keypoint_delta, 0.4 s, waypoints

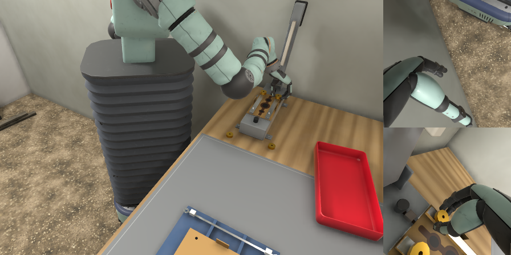R 360 527 845, 0 100 0, 91 0 -42, 21, tips 13 22 105, 20 55 105, 6 56 106. L -321 866 1253, -72 67 18, -69 -71 -12, 81, tips 13 10 103, 18 -89 104, 3 -89 105. Base. Camera 1366, 2 64 77, 100 -3 0

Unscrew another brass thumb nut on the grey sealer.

R500500500515501487484501512t505538480i497483493m499483491 L500500500 B500500500
